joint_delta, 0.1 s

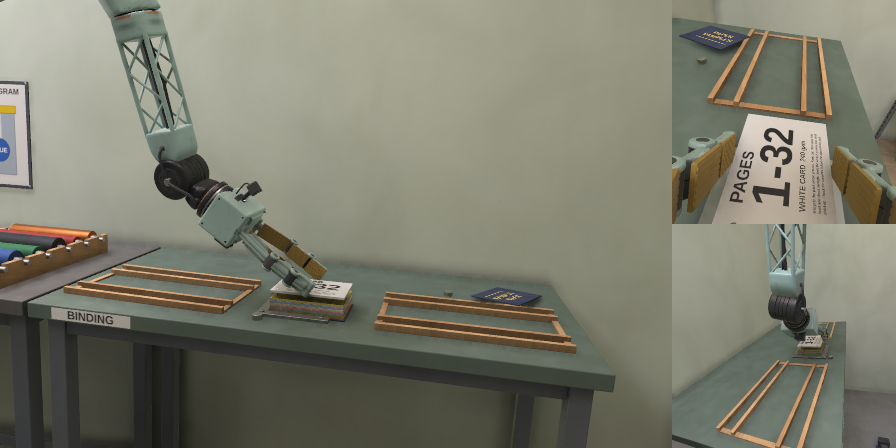R joints 40 52 112 50 -44 -14, 625 -735 69, 14 -82 -56, -99 -17 -1, 104. Torso joints 164. Base. Camera -379 -1149 369, 93 34 -17, 35 -94 5

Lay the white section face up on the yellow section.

R500503500496498504490
